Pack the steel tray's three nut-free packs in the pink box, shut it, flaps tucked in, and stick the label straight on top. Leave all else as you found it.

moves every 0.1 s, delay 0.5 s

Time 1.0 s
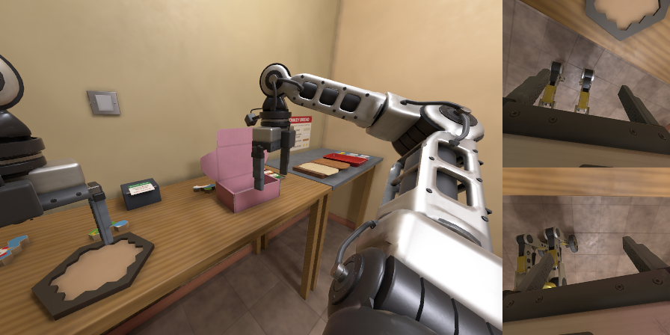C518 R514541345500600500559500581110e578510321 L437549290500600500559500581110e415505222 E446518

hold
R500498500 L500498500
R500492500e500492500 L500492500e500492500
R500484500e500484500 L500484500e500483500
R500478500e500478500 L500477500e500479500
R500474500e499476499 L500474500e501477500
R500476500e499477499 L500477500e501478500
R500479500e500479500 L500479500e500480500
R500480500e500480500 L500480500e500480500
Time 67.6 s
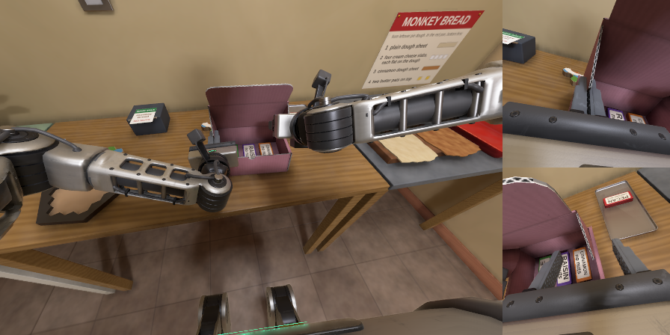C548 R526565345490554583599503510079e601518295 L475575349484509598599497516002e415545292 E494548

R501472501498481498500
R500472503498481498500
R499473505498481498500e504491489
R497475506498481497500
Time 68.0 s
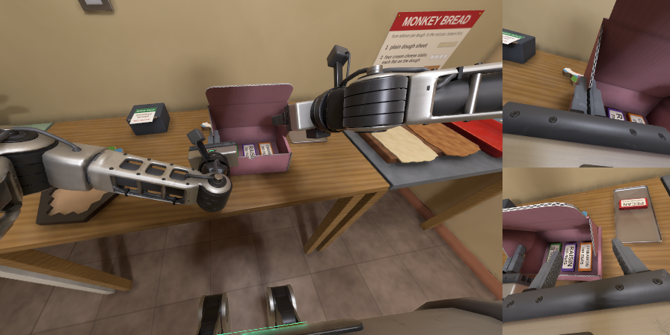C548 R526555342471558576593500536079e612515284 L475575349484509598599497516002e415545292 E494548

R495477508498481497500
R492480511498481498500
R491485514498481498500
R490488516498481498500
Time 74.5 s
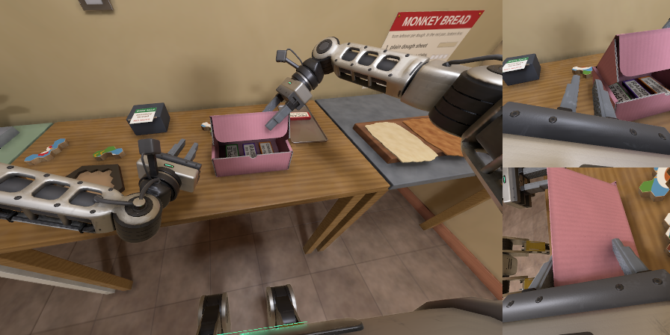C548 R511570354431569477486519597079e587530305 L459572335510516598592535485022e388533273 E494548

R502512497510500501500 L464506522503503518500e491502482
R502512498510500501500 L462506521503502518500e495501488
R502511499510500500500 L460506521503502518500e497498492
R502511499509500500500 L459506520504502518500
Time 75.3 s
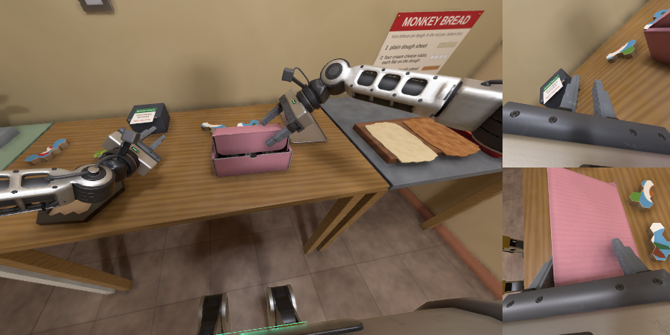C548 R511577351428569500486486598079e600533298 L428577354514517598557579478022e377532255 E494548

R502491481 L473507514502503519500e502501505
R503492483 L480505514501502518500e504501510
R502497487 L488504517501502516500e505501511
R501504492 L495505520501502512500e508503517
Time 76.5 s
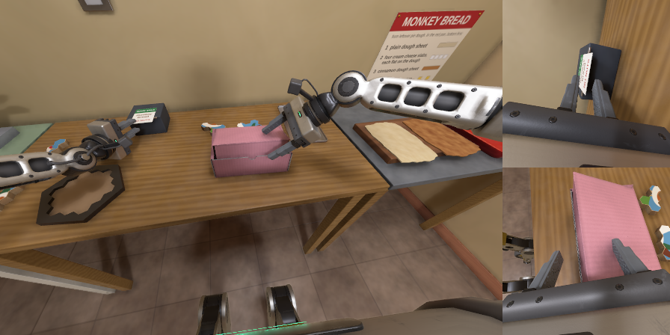C548 R512578338428569504486480597079e608533291 L401584373511518598498598482022e380535260 E494548

R500506499
hold
R500495501
R499481502500500499500
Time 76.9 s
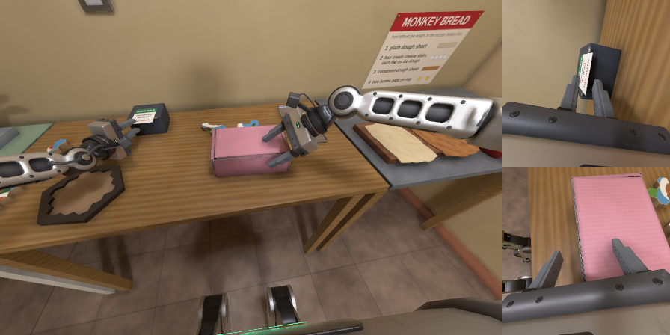C548 R512584337428569504486480597079e608535291 L402584373511518598498598482022e380535260 E494548

R496471511500501495500
R493473523500502488500
R490477532500503483500
R489479534500503482500
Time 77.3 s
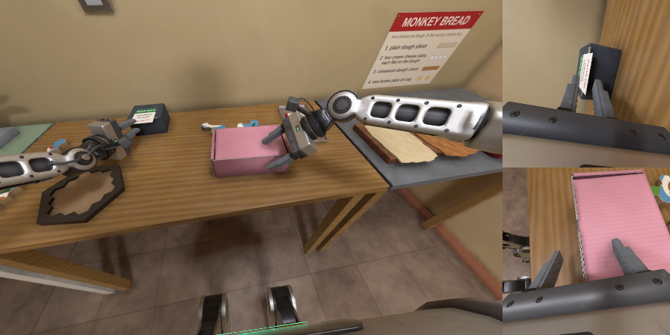C548 R512585337428569504486480597079e608535291 L402584373511518598498598482022e380535260 E494548

R490479533501503482500
R490479534501503482500
R490480532501503483500e450475515
R492483528501503485500e452478510
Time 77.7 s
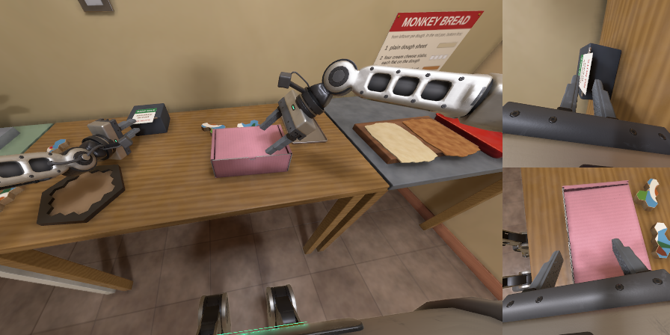C548 R510573346440580506486482597079e599527298 L402584373511518598498598482022e380535260 E494548

R495488520501502490500
R497494509
R500499502
hold
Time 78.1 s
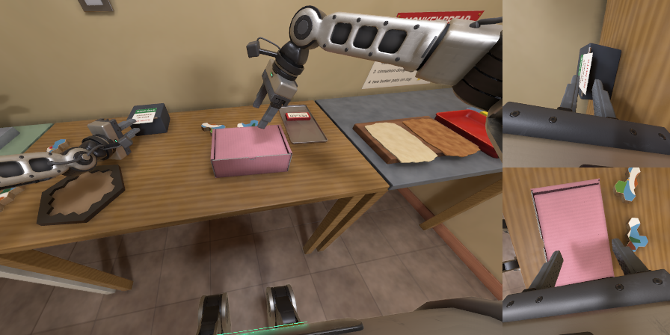C548 R505564360464593508486486598079e578516307 L402584373511518598498598482022e380535260 E494548

hold
R500501500500500500460 L501502508
R500501500500500500460 L502503515
R500501500500500500460 L502504518
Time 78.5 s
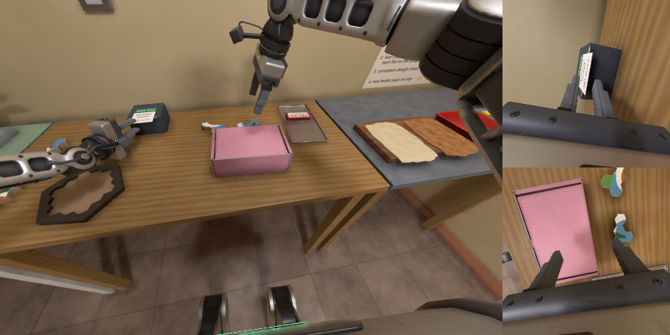C548 R504560365472596509486486598079e569512308 L402583373511518598498598482022e380534260 E494548

R500500500500500500483 L501503516
L501502513
L501502510
hold
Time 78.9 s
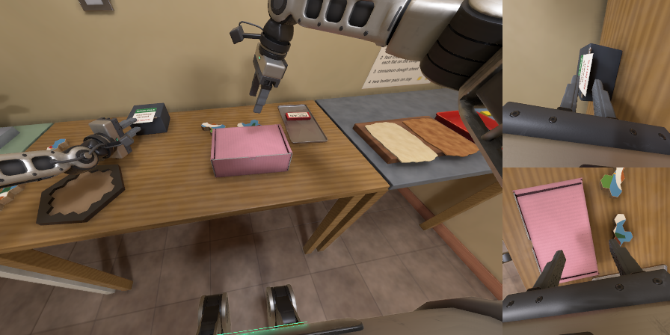C548 R504560365472596509486486598040e569512308 L402584376511518598498598482022e381535263 E494548

L500500501
L500500500
hold
L500500500500500500478
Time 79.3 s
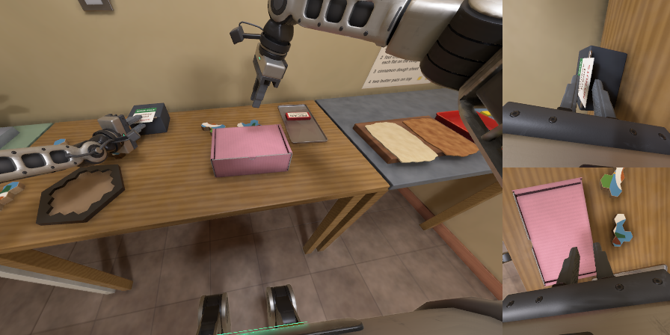C548 R504560365472596510486486598023e569513308 L403585382511518598498598482022e385538268 E494548

hold
hold
L500503500500500501500
hold
hold
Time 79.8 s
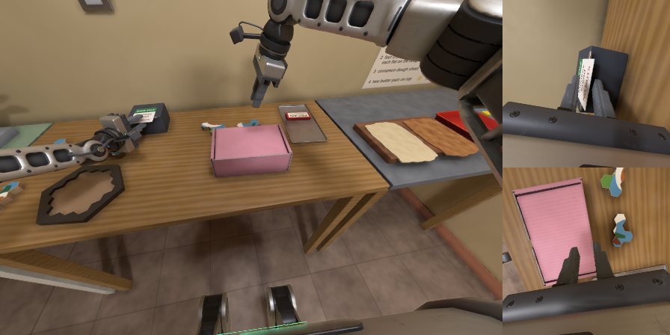C548 R504560365472596509486486598023e569513308 L403585382511518598498598482011e385538268 E494548

L501501498
L502494490
L504484480e488483484
L506471471e483476475
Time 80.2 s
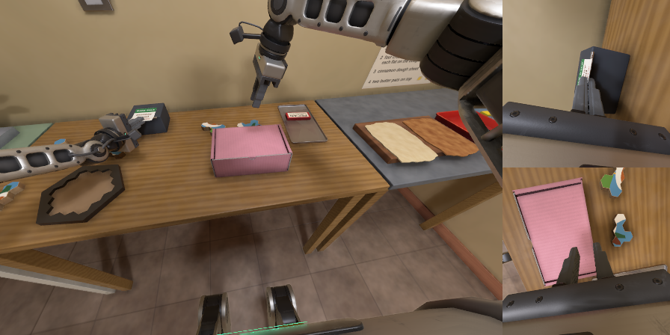C548 R504560365472596510486486598023e569513309 L403584383511516598499599484000e385538268 E494548

Re500499500 L511467465500501500500e482480467
Re500499500 L523469466e486487470
L535472471501502500500e491493478
L543475476501502500500e496491489
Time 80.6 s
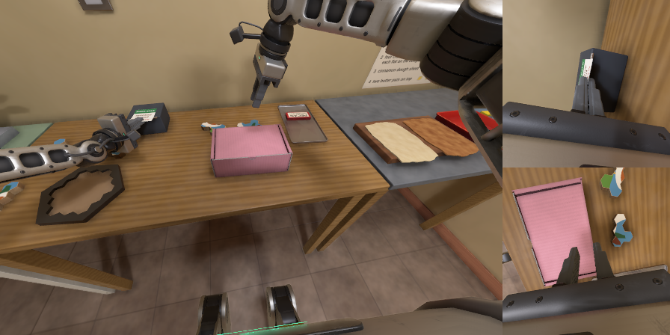C548 R504560365472596509486486598023e569512308 L404581378511517598498599483000e382534264 E494548

L546478478501502500500e500492499
L549484480e503497507
L550489483501502500500e507497516
L552496487
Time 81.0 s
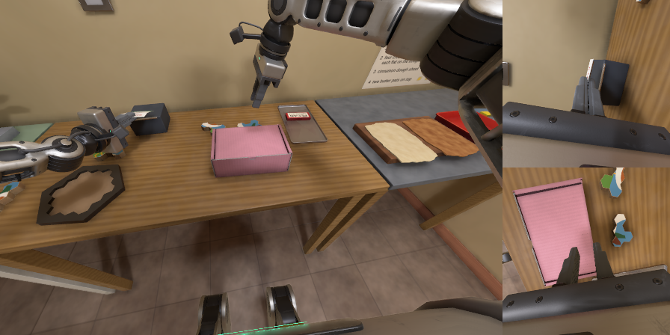C548 R504561365472596509486486598023e569513309 L413568364513517598498599483000e376528252 E494548

L554500490500501500500
L555503492
L554504493500501500500e529501542
L554505493e533500542
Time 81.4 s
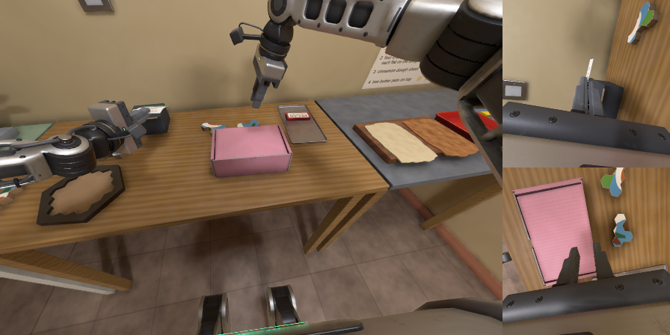C548 R504561365472596509486486598023e569512309 L434561355515516598498599484000e377525255 E494548

L554505492500501500500e540503541
L554506492
L554506493499501500500
L554508493e548511530
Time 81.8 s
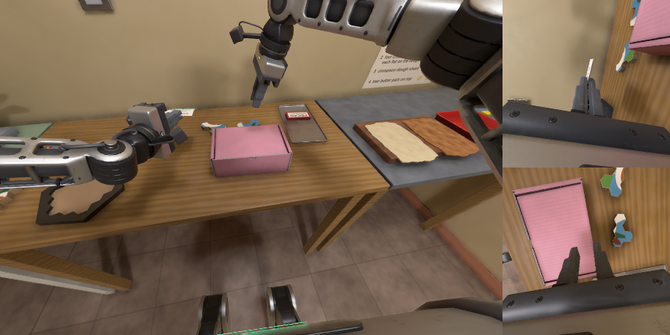C548 R504560365472596510486486598023e569512308 L458561351516516597497599484000e388525272 E494548

L551510492500501500500e548511525
L540516494500502500500
L526522496
L512515498
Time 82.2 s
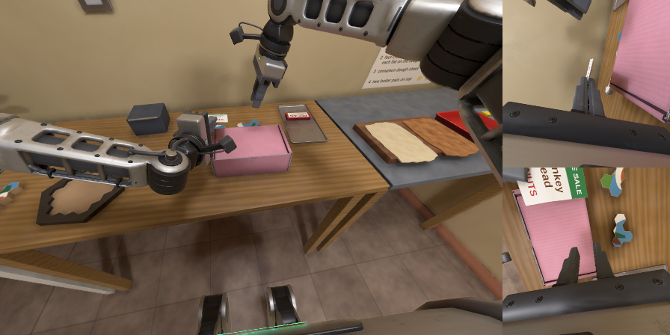C548 R504561365472596509486486598023e569512308 L482564347517517597497599484000e406528289 E494548

L504505499
hold
hold
R496512500 L499508500
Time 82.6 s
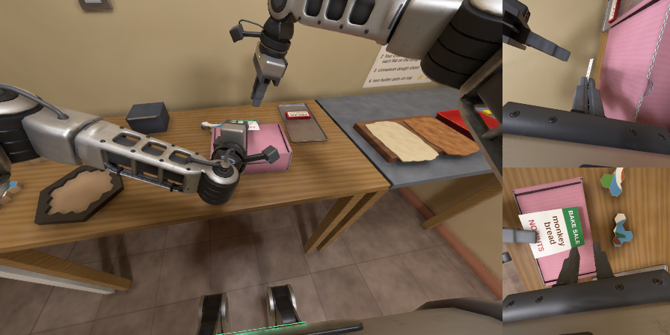C548 R504560365472596509486486598023e569512308 L500570345519517597497599483000e423534296 E494548

R492524499500501500500 L499515500
R490529499 L500516500
R491527499500501500500 L500513500
R492525498500501500500e495507503 L500507500
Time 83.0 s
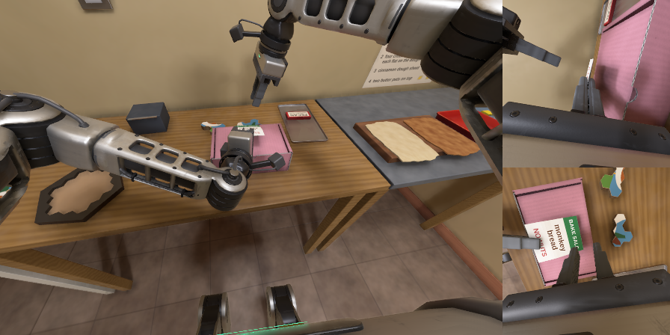C548 R504560365472596510486486598023e569512308 L501571344519517597497599483000e424535297 E494548

R494523499e497508502
R497520499e498508502
R499518500
R499513500
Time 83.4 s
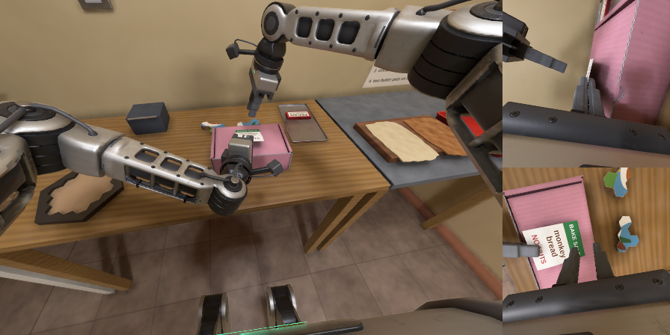C548 R500571365472596510487486598023e567517310 L501577344519517597497599483000e424539296 E494548

R500511500
hold
R501504501
hold
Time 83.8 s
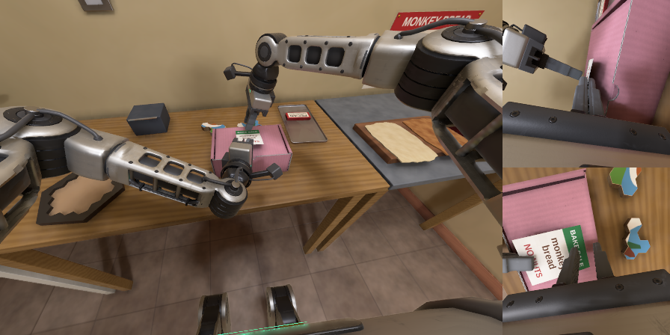C548 R498581365472596510488486598023e566522311 L501579344519517597497599483000e425540296 E494548

hold
L500500499500500500514
hold
L500500500
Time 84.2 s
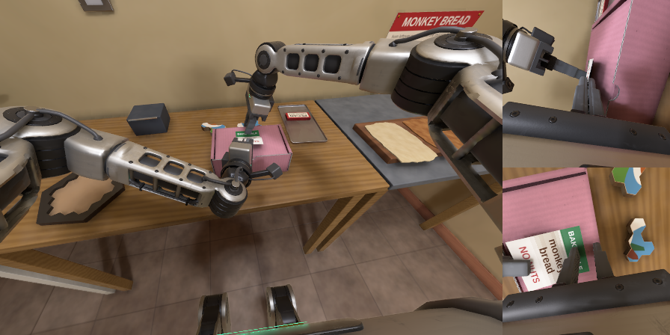C548 R498583365472596510488486598023e566523311 L501579345519517597497599483000e425540297 E494548

hold
L501500496
L502499486
L503494475e503500501
L504488468e507498502
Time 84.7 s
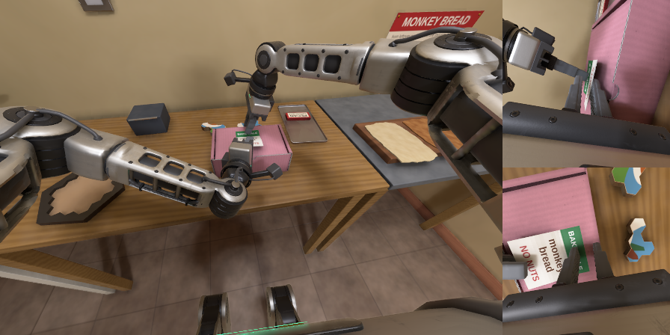C548 R498583365472596510488486598023e566523311 L501579344519517597497599483014e425540297 E494548

R501498498 L504482469e508494503
R502486495499500499500 L503478476
R502480486496500499500 L502481486
R503486475493500499500 L500491494
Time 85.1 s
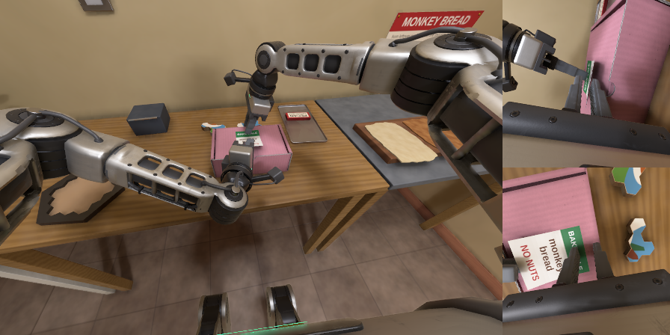C548 R498583365472596510488486598023e566523311 L501578338519517597497599483014e425541297 E494548

R504495471490500499500
R504500472490501499500
R502507478492500499500e505500499
R501514488
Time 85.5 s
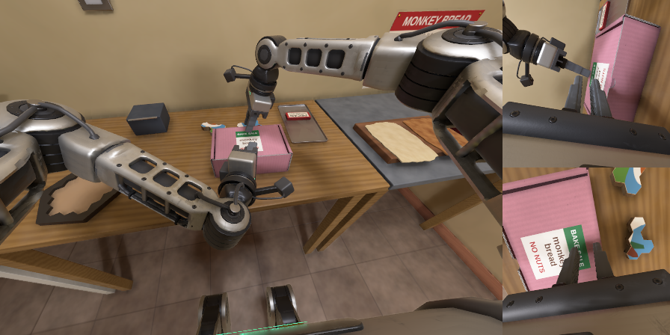C548 R499578362473596507488489599023e568520310 L503569327519517597497598483014e428538298 E494548

R501516495
R500515498
R500510500502500500500
R500504501505500501500
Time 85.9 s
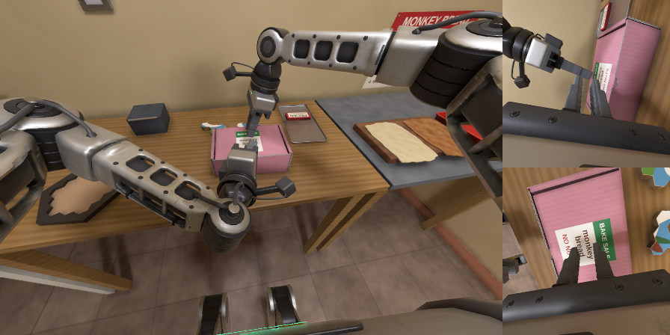C548 R500578350475597495488502599023e571520310 L503569327519517597497599483014e428538298 E494548

R500503501508500501500
R500502501509500501500
R500502500507500501500
hold
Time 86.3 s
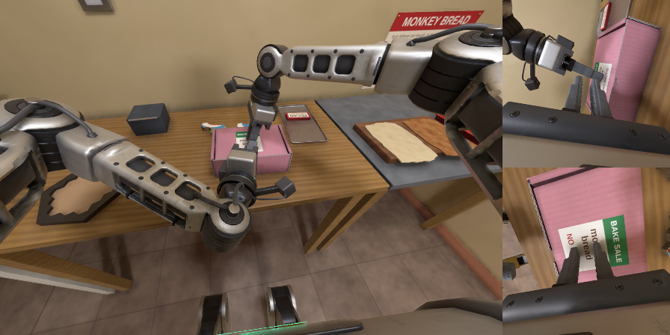C548 R500584349475597495488502599023e572522310 L503569327519517597497599483014e428538298 E494548

hold
hold
R501490500 L500500500500500500536
R503476500e502486497
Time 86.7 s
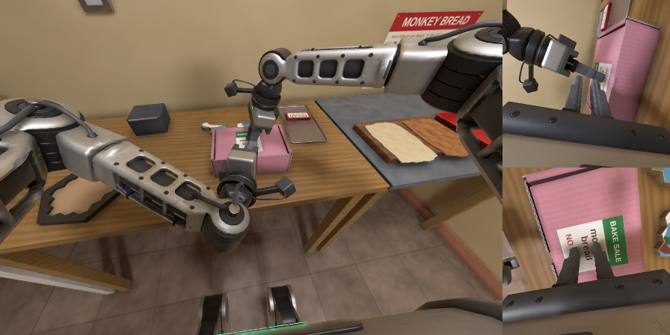C548 R500584349473596506488490599023e576521309 L503569327519517597497599483014e428538298 E494548

R512466499e511481493
R522464497e520484490
R531466496e526486487
R535469495
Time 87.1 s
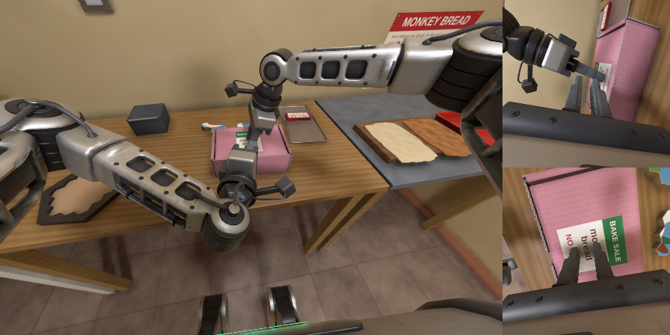C548 R500582348473596506488490599023e577520308 L503569327519517597497598483014e428538297 E494548

R536470494
R536471494
R532475496
R526480497
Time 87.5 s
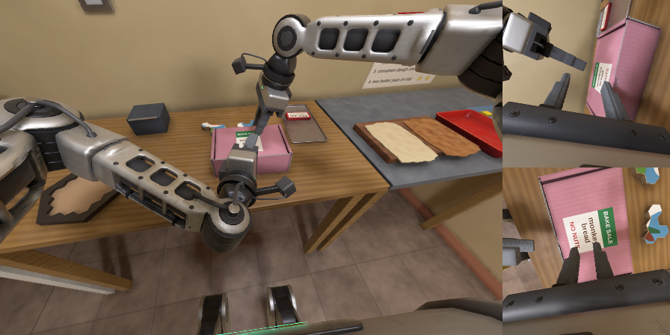C548 R509567347473596507488490599023e584512304 L503569327519517597497599483050e428538298 E494548

R515488498
hold
hold
hold
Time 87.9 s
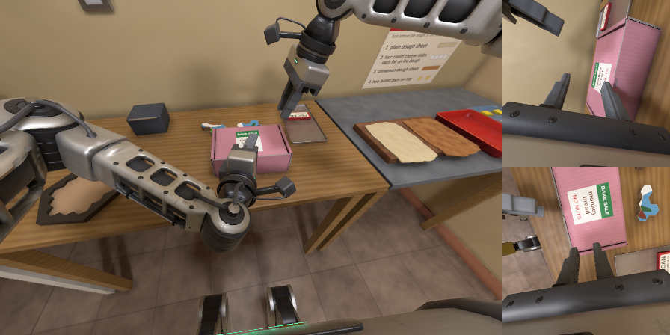C548 R525554345473596507488490599023e596510297 L503569327519517597497599483050e428538298 E494548

hold
hold
hold
hold
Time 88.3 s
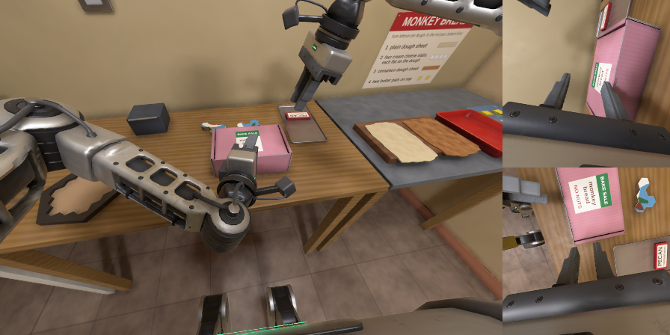C548 R528551344473596506488490599023e598509295 L503569327519517597497599483050e428538298 E494548

hold
hold
hold
hold
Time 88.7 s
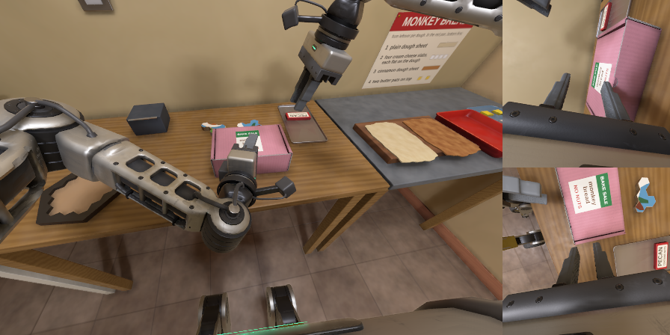C548 R528551345473596506488490599023e598509295 L503569327519517597497599483050e428538298 E494548

hold
hold
hold
hold
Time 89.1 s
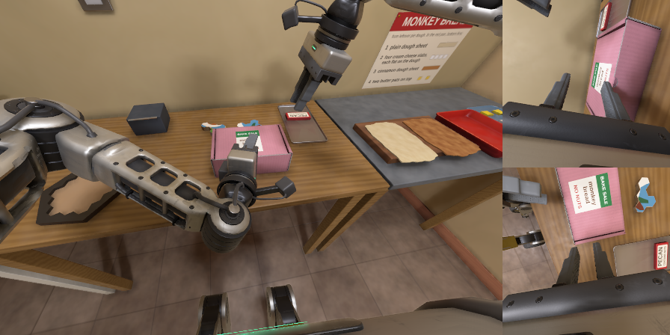C548 R528551345473596506488490599023e598509295 L503569327519517597497599483050e428538298 E494548

done
